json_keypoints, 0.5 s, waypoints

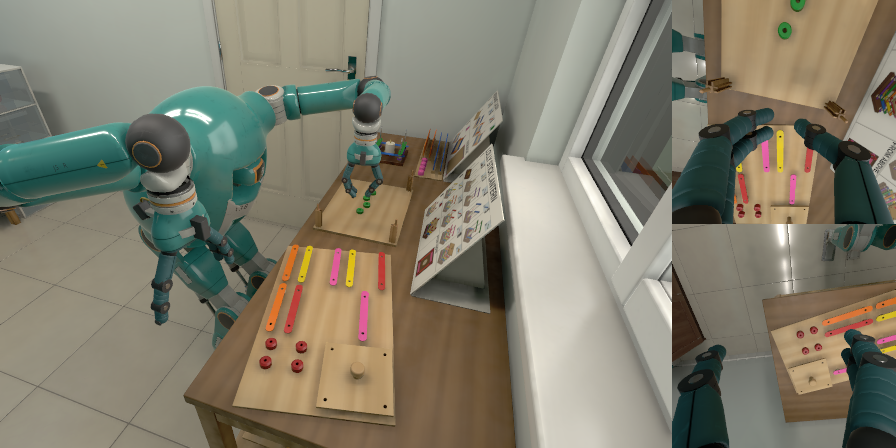R 365 -471 251, 0 0 -100, 0 100 0, 126, tips 0 -75 146, 12 74 147, -12 74 147. L 465 77 158, 0 0 -100, 97 24 0, 22, tips 0 20 145, 12 -19 146, -12 -19 147. Base. Camera 726 -784 666, -30 77 -57, 93 38 3
{"right": {"points": [365.3, -470.9, 371.1, 365.2, -544.1, 251.2, 365.4, -398.0, 251.0], "thumb": [0.0, -74.9, 145.6], "index": [11.5, 73.7, 146.7], "middle": [-11.5, 73.6, 146.7]}, "left": {"points": [465.0, 77.0, 278.4, 485.2, 81.6, 158.3, 444.3, 71.6, 158.5], "thumb": [0.0, 20.1, 145.4], "index": [11.5, -18.9, 146.4], "middle": [-11.5, -19.3, 146.6]}, "base": [0.0, 0.0, 0.000]}

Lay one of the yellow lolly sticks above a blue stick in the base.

{"right": {"points": [365.3, -471.0, 370.7, 365.2, -544.0, 250.7, 365.4, -397.9, 250.7]}, "left": {"points": [483.9, -20.0, 211.6, 504.5, -16.0, 91.6, 463.6, -26.0, 91.6], "thumb": [0.0, 19.9, 145.4], "index": [11.5, -18.8, 146.4], "middle": [-11.5, -19.4, 146.6]}, "base": [0.0, -0.3, 0.000]}
